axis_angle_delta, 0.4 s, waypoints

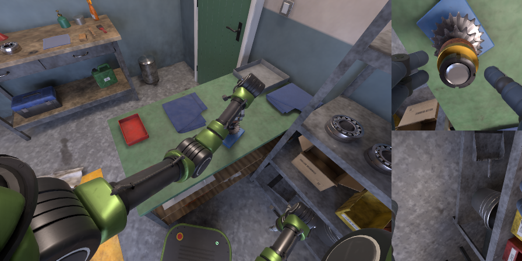R 288 -399 722, 32 -27 -91, 68 -60 42, 126, tips 0 -75 146, 12 74 147, -12 74 147. L 690 -108 1027, 0 0 -100, 98 22 0, 60, tips 0 39 146, 12 -38 147, -12 -38 147. Base. Camera 106 9 1642, 58 9 -81, 15 -99 0

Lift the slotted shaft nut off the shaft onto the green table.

right position: 0.0 0.0 0.0; index: 0.0 0.0 0.0; middle: 0.0 0.0 0.0
left position: -0.1 0.0 0.1; rotation: -0.18 -0.16 0.97 0.6; gripper: 3.8; thumb: 0.0 -1.0 -0.1; index: 0.0 0.9 -0.1; middle: 0.0 0.9 -0.1
base: 0.0 0.0 0.0
